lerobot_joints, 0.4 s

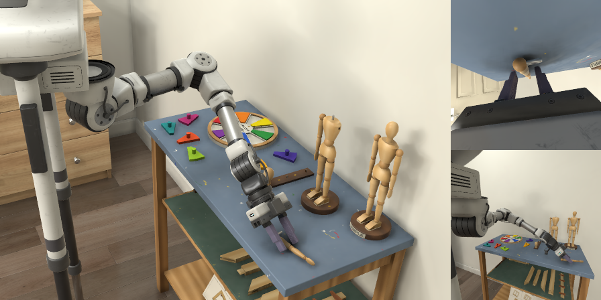R joints -35 93 113 118 140 28 126, 705 -295 18, 38 -66 -65, 87 50 0, 36. Torso joints 633. Base. Camera 280 -1339 993, 20 82 -53, 98 -21 4
{"j1.pos": -35.0, "j2.pos": 93.2, "j3.pos": 112.7, "j4.pos": 118.4, "j5.pos": 139.7, "j6.pos": 28.1, "j7.pos": 125.8, "grip.pos": 33, "t1.pos": 633.2, "forward.pos": 0.0, "left.pos": 0.0, "turn_left.pos": 0.0}

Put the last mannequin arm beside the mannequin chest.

{"j1.pos": -35.0, "j2.pos": 93.3, "j3.pos": 112.8, "j4.pos": 118.4, "j5.pos": 139.7, "j6.pos": 28.0, "j7.pos": 125.9, "grip.pos": 0, "t1.pos": 633.1, "forward.pos": -0.1, "left.pos": -0.2, "turn_left.pos": 0.0}
